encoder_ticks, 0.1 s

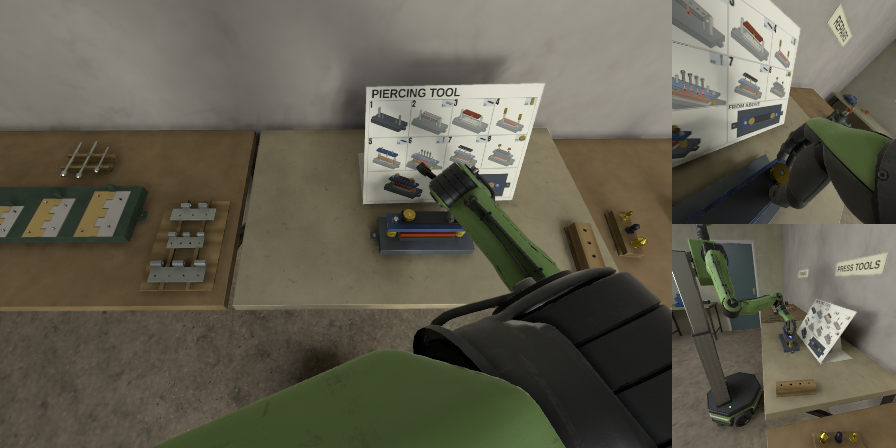R joints -5 39 106 -98 88, 385 -460 121, 0 -3 -100, 12 -99 3, 36, tips 15 21 124, 24 72 126, 6 72 125, -10 40 66. Torso joints 873. Base. Camera 113 -25 762, 48 -19 -86, -37 -93 0
1987,2491,3255,934,3046,36,15,21,124,24,72,126,6,72,125,-10,40,66,873,0,0,2048

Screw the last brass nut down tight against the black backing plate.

1947,2511,3280,1002,2992,36,15,20,125,24,72,126,6,72,125,-10,40,66,873,0,0,2048
